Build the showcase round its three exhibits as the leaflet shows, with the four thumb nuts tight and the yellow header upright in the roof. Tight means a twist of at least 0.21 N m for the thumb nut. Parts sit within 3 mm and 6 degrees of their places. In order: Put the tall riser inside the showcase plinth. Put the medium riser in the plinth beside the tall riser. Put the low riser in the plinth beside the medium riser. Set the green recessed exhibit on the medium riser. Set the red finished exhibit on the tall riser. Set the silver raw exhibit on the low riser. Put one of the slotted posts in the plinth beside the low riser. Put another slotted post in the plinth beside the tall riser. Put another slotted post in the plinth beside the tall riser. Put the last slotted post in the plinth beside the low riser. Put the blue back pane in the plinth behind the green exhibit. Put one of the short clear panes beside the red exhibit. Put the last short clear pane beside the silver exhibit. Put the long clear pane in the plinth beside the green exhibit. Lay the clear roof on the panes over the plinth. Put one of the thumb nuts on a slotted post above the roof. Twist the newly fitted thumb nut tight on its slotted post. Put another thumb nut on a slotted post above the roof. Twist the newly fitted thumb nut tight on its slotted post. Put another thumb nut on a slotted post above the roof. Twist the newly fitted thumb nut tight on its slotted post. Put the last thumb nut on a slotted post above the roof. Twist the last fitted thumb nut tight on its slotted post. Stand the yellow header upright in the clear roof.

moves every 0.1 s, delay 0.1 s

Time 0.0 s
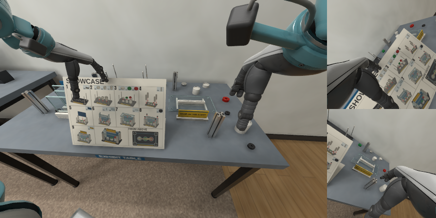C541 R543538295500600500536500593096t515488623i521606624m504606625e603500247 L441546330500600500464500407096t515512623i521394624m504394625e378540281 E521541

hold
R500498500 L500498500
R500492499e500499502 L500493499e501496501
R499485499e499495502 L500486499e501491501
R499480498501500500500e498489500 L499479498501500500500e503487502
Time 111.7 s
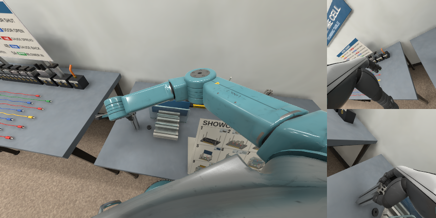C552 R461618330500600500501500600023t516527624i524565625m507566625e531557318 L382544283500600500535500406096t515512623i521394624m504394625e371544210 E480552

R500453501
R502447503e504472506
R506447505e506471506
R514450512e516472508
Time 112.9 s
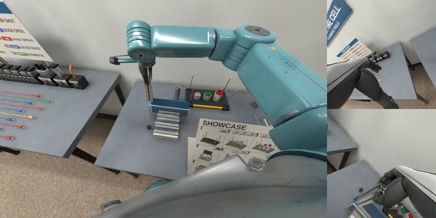C552 R488576354500600500505500600023t516528624i524565625m507566625e562532325 L382544283500600500534500406096t515512623i521394624m504394625e371544210 E480552

R542493536500502500500e535496496
R542494536501502500500e531501495
R542493535501502500500
R542494535
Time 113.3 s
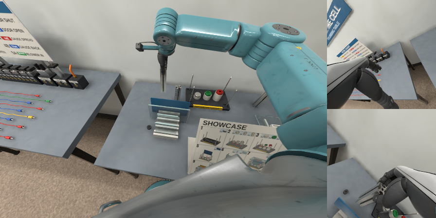C552 R504574368500600500507500600023t516528624i524565625m507566625e573532324 L382544283500600500534500406096t515512623i521394624m504394625e371544210 E480552

R542494536500502500500
R541494536
R541494536501502500500
R542493535501502500500
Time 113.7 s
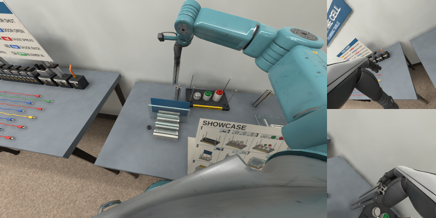C552 R521572383500600500509500600023t516528624i524565625m507566625e582533322 L382544283500600500534500406096t515512623i521394624m504394625e371544210 E480552

R542494535e507496498
R542494536500501500500e504495498
R541494535501502500500
R538498532501502500500
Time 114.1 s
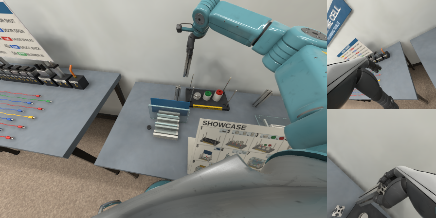C552 R539570398500600500512500599023t516528624i524565625m507566625e586532321 L382544283500600500535500406096t515512623i521394624m504394625e371544210 E480552

R532505528
R521513518500501499500
R509518509
R502513503
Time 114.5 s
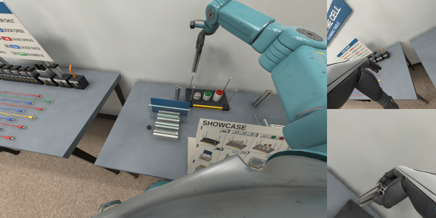C552 R553572410500600499514500599023t516528624i524565625m507566625e583534322 L382544283500600500535500406096t515512623i521394624m504394625e371544210 E480552

R500505500501500500500
hold
hold
hold
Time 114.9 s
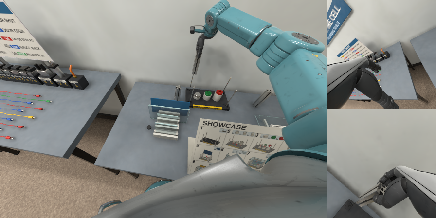C552 R553575410501600500514500599023t516527624i524565625m507566625e583535322 L382544283500600500534500406096t515512623i521394624m504394625e371544210 E480552

R499501500500501501500
R498503501
R499504501
R499503500
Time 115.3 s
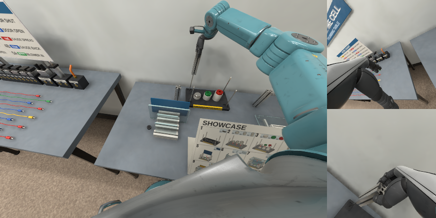C552 R553576411500600500515500599023t516528624i524565625m507566625e583535322 L382544283500600500534500406096t515512623i521394624m504394625e371544210 E480552

R500504500
R500505500
hold
hold
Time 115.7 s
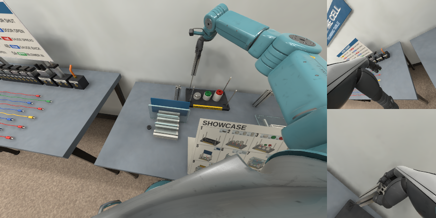C552 R552578411500600500515500599023t516528624i524565625m507566625e583536322 L382544283500600500535500406096t515512623i521394624m504394625e371544210 E480552

hold
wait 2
R500507499
R500515499
R500524500
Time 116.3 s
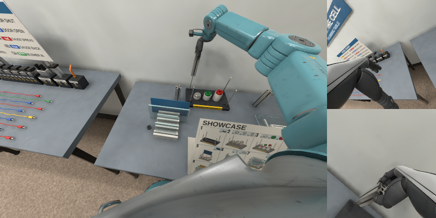C552 R553580411500600500515500599023t516527624i524565625m507566625e584538322 L382544283500600500535500406096t515512623i521394624m504394625e371544210 E480552

R500529500
R500533500e500511500
R500534500
R500535500
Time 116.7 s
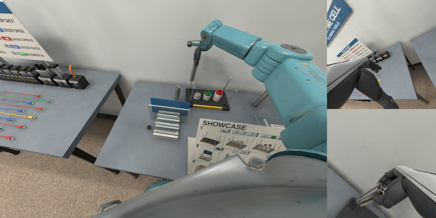C552 R553592411500600500515500599023t516527624i524565625m507566625e583543321 L382544283500600500535500406096t515512623i521394624m504394625e371544210 E480552

R499535500
R500533500
R500530500
R499523499
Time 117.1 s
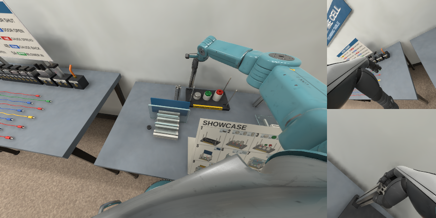C552 R553605411500600500515500599023t516527624i524565625m507566625e582548321 L382544283500600500535500406096t515512623i521394624m504394625e371544210 E480552

R500517499
R500511500
R500508500t505533487m499482492
R500505500
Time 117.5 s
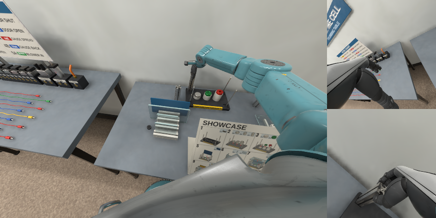C552 R553614411500600500515500599023t515528624i524565625m507566625e580552321 L382544283500600500535500406096t515512623i521394624m504394625e371544210 E480552

R500505500
R499503500
hold
hold
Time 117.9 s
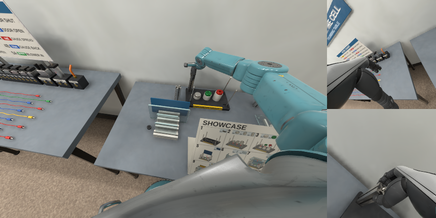C552 R553616411500600500515500599023t516527624i524565625m507565625e579553321 L382544283500600500535500406096t515512623i521394624m504394625e371544210 E480552

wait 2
Rt502518495i498491497m499491496
Rt501500500i500499500m500499500
Rt500499500i500501500m500501500
Rt500499500i500502500m500501500
Rt500499500i500502500m500502500
Rt500498500i500502500m500502500
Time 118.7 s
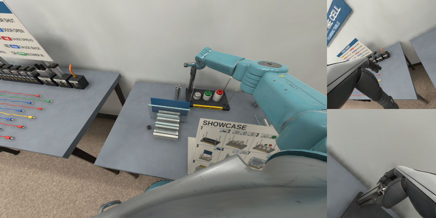C552 R552616411500600500515500599028t516524624i524568625m507568625e579553321 L382544283500600500535500406096t515512623i521394624m504394625e371544210 E480552

Rt500492500i500508500m500509500
Rt500490500i500511500m500511500
Rt500492500i500508500m499508500
Rt500497500
hold
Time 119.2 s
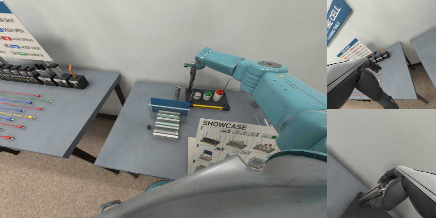C552 R552616411500600500515500599048t516515624i524578625m507578626e579553321 L382544283500600500535500406096t515512623i521394624m504394625e371544210 E480552

hold
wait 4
R500494500
R500484500
R500473497e510484500
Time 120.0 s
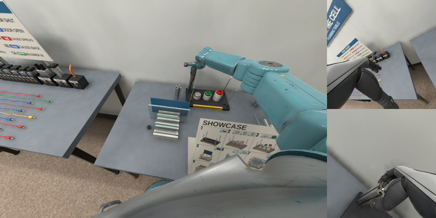C552 R553614411500600500515500599048t516515624i524578625m506578626e580552321 L382544283500600500535500406096t515512623i521394624m504394625e371544210 E480552

R499465493500498500500
R500468490500494500500
R499480490500488500500
R499490491500483500500
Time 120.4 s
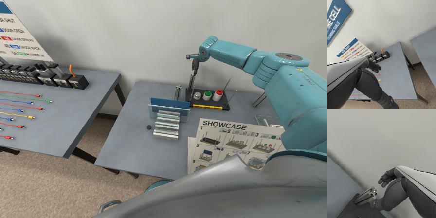C552 R552602408500600501509499600048t516515624i524578625m506578626e586546320 L382544283500600500534500406096t515512623i521394624m504394625e371544210 E480552

R499494490499481500500
R499495488499481500500
R499495487500482500500
R499496486500482500500
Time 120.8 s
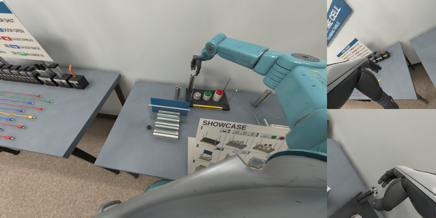C552 R552599403500600501479499598048t516515624i524578625m506578626e595545316 L382544283500600500535500406096t515512623i521394624m504394625e371544210 E480552

R499496486499482500500
R499496487499483500500
R499496488500484500500
R499497489500486500500
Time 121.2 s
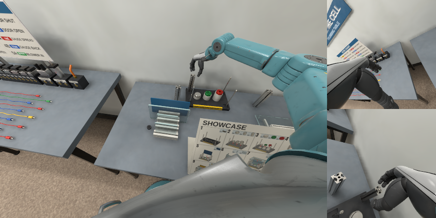C552 R551597398500600500458500591048t516515624i524578625m506578626e598545314 L382544283500600500535500406096t515512623i521394624m504394625e371544210 E480552

R499498491499489501500
R500498495499493501500
R500499498
hold
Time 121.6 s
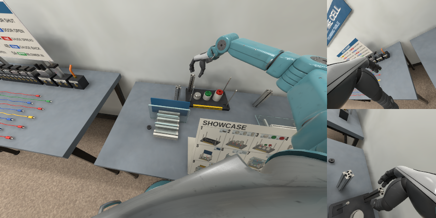C552 R551596395500600500446500584048t516515624i524578625m506578626e601545313 L382544283500600500535500406096t515512623i521394624m504394625e371544210 E480552

hold
hold
B498498497
B493495489
B485491477
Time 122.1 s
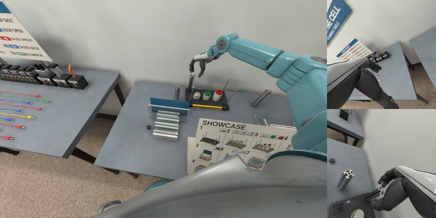C552 R551596394500600500446500584048t516515624i524578625m506578626e601545313 L382544283500600500534500406096t515512623i521394624m504394625e371544209 E480552

B477486464
B469482453
B463478443
R501500499 B458476436
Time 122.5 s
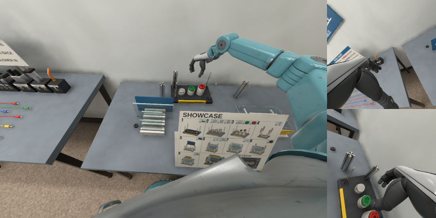C552 R551596394500600500446500584048t516515624i524578625m506578626e597545316 L382544283500600500534500406096t515512623i521394624m504394625e369544208 E480552

B455474430
B452473426
B451472424
B451472424
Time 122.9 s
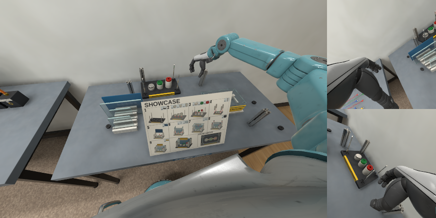C552 R551596394500600500446500584048t516515624i524578625m506578626e595545317 L382544283500600500534499406096t515512623i521394624m504394625e368544208 E480552

B452474427
B455475432
B460477439
B466480447
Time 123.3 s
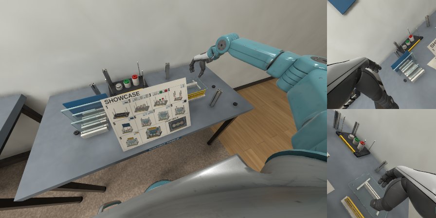C552 R551596394499600500446500584048t516515624i524578625m506578626e596545316 L382544283500600500535500406096t515512623i521394624m504394625e368544209 E480552

B473484456
B480488467
R498500501500500499500 B488492480
B495497492
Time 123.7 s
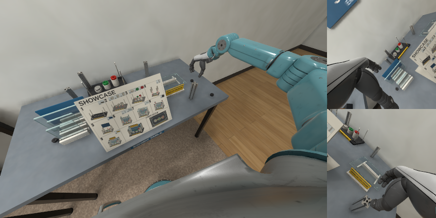C552 R551596394499600500446500584048t516515624i524578625m506578626e599545314 L382544283500600500535500406096t515512623i521394624m504394625e370544210 E480552

hold
hold
hold
hold
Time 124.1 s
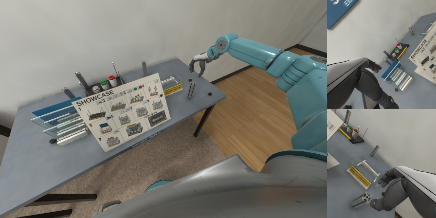C552 R551596394500600500446500584048t516515624i524578625m506578626e601545313 L382544283500600500534500406096t515512623i521394624m504394625e371544210 E480552

hold
hold
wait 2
R499511500500499500500
R498521501
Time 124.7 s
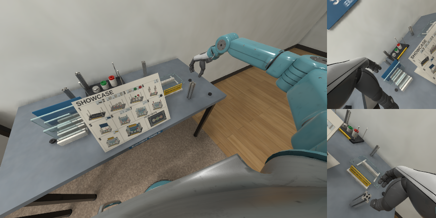C552 R551596395500600500446500584048t516515624i524578625m506578626e601545313 L382544283500600500535500406096t515512623i521394624m504394625e371544210 E480552

R498525501500499500500
R500521500
R500513499
R500505500
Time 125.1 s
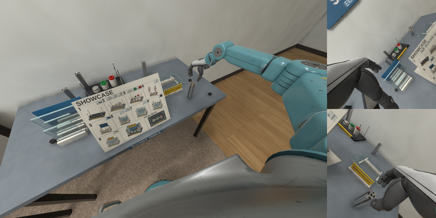C552 R551605395500600500445500583048t516515624i524578625m506578626e599549313 L382544283500600500535500406096t515512623i521394624m504394625e371544210 E480552

hold
hold
hold
hold
R500508500
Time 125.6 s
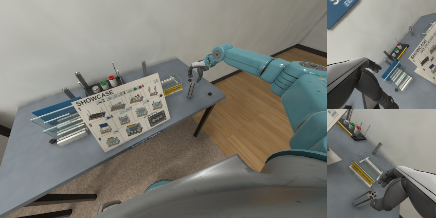C552 R551606395500600500445500583048t516515624i524578625m506578626e599549313 L382544283500600500535500406096t515512623i521394624m504394625e371544210 E480552

R500518501
R500524501
R500524500500499500500
R500521500
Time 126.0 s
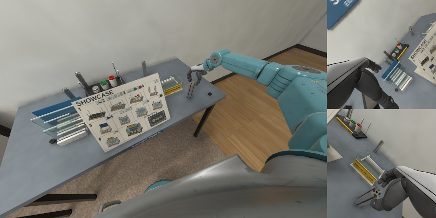C552 R551614395500600500445500583048t516515624i524578625m506578626e598552313 L382544283500600500535500406096t515512623i521394624m504394625e371544210 E480552

R500517500500500500500
R500509500
hold
hold
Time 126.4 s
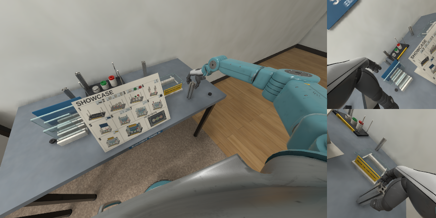C552 R551619395500600500444500583048t516515624i524578625m506578626e596555313 L382544283500600500535500406096t515512623i521394624m504394625e371544210 E480552

R500500500
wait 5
R499500501
hold
hold
hold
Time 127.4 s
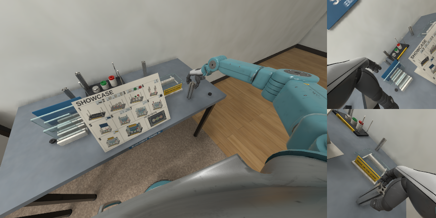C552 R550619395500600500444500583048t516515624i524578625m506578626e596555314 L382544283500600500535500406096t515512623i521394624m504394625e371544210 E480552

Rt500504500i500497500m500497500
Rt500506500i500495500m500495500
Ri500495500m500495500
Rt499505500i500495500m500495500
Rt499504500i500495500m500495500
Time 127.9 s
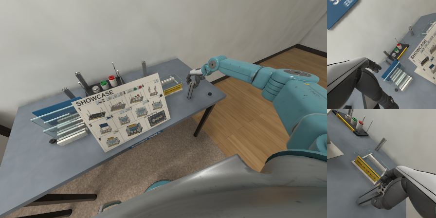C552 R550619395500600500444500583038t516521624i524573625m506574625e596555314 L382544283500600500535500406096t515512623i521394624m504394625e371544210 E480552

Rt500504500i500495500m500495500
Rt500504500i500494500m500495500
Rt500504500i500494500m500495500
Rt500502500i500494500m500495500
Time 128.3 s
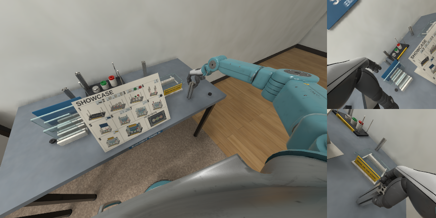C552 R550619395500600500444500583027t515525625i524567626m506567626e596555314 L382544283500600500535500406096t515512623i521394624m504394625e371544210 E480552

Rt500506499i499496499m500497499
Rt502521494i498491497m500492496
Rt503534487i497486494m499487493
Rt504536485i497483494m499484493
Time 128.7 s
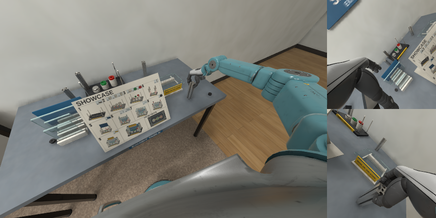C552 R550619395500600500444500583024t515526624i524565625m507565625e596555314 L382544283500600500535500406096t515512623i521394624m504394625e371544210 E480552

Ri498481494m499483493
hold
Rt504534486
hold
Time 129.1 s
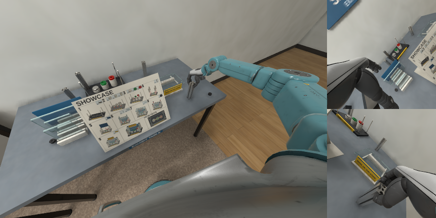C552 R550619395500600500444500583023t515527624i525565626m506566625e596555314 L382544283500600500535500406096t515512623i521394624m504394625e371544210 E480552

hold
R499488499
R497475499
R491466498501503500500e506482501
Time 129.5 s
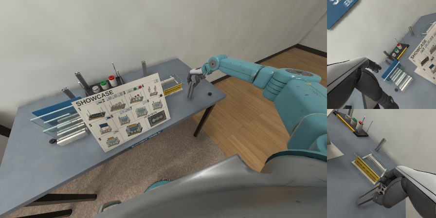C552 R550616395500600500444500583023t515527624i525565626m507566625e596554313 L382544283500600500535500406096t515512623i521394624m504394625e371544210 E480552

R484465495500507500500
R474465491500512500500
R468467489500516500500
R465468489500517500500
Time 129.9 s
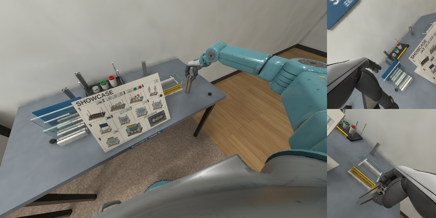C552 R542602392500600500455500589023t515527624i525565626m507566625e598547314 L382544283500600500535500406096t515512623i521394624m504394625e371544210 E480552

R465469490500517500500
R471474492500514501500
R479481494500510501500
R489490496500505500500
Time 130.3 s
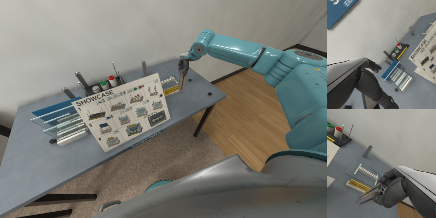C552 R528590388500600500477499597023t515527624i525565626m507566625e592543318 L382544283500600500535500406096t515512623i521394624m504394625e371544210 E480552

hold
hold
hold
hold
